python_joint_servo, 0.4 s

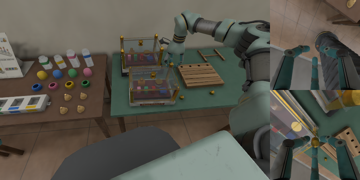R joints 94 54 -101 75 -117 100 -104, 548 -428 175, 0 0 -100, 7 -100 0, 33, tips 0 -24 147, 21 12 146, -21 12 147. L joints 121 78 -107 138 -114 116 -27, 299 344 272, 0 0 -100, 67 -74 0, 34, tips 0 25 146, 21 -13 147, -22 -13 147. Torso joints 407. Base. Camera 93 -26 636, 58 -21 -79, -34 -94 0
right.servo_j([1.641, 0.947, -1.761, 1.313, -2.040, 1.749, -1.818])
right.gripper.move(0.033)
right.move_thumb(0.000, -0.024, 0.147)
right.move_index(0.021, 0.012, 0.146)
right.move_middle(-0.021, 0.012, 0.147)
left.servo_j([2.120, 1.367, -1.860, 2.414, -1.992, 2.030, -0.469])
left.gripper.move(0.034)
left.move_thumb(0.000, 0.025, 0.146)
left.move_index(0.021, -0.013, 0.147)
left.move_middle(-0.022, -0.013, 0.147)
torso.move(0.407)
base.move(0.000, 0.000, 0.000)

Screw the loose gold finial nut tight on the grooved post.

right.servo_j([1.662, 0.944, -1.802, 1.314, -2.010, 1.724, -2.209])
right.gripper.move(0.008)
right.move_thumb(0.000, -0.015, 0.147)
right.move_index(0.015, 0.008, 0.147)
right.move_middle(-0.014, 0.008, 0.147)
